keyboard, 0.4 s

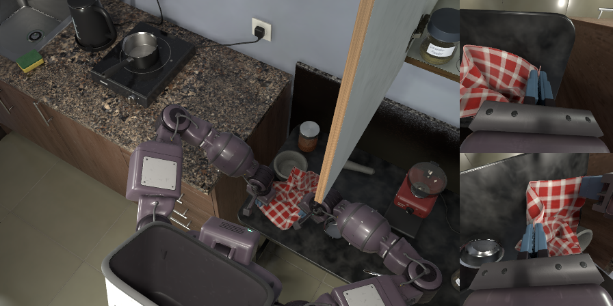R 188 1527 710, -36 91 23, -73 -42 54, 2. L 41 1573 779, 0 100 0, -75 0 66, 2. Camera 2383, -4 85 53, 100 5 0

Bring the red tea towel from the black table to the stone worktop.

R> x2 L> d1 r28 w2 x2
